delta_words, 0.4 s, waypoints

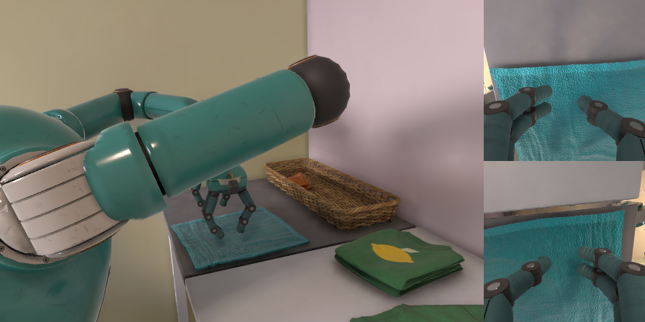R -46 341 756, -1 100 -1, -96 -1 -27, 30, tips 0 -24 146, 12 23 147, -12 23 147. L -92 339 915, 0 100 0, 97 0 25, 30, tips 0 24 145, 12 -22 146, -12 -23 146. Base. Camera 1181, -1 24 97, 100 6 0

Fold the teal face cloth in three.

R left 2 up 2 near 4 ccw 5t500500500i500500500m500500500 L left 21 near 23 ccw 5 open 1t500500500i500500500m500500500
